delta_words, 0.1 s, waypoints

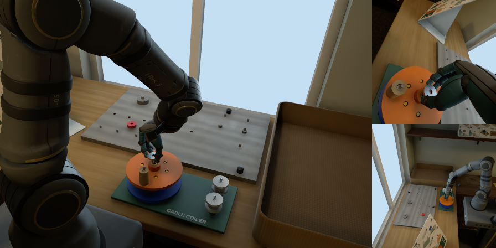R -59 501 596, 5 100 -8, -64 9 76, 22, tips 13 21 105, 21 55 106, 5 57 105. Base. Camera 613, 2 56 83, 100 -4 0

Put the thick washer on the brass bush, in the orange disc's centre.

R right 1 down 2 near 1 tipaway 1 close 14t501509498i499496499m501496499 B500500500
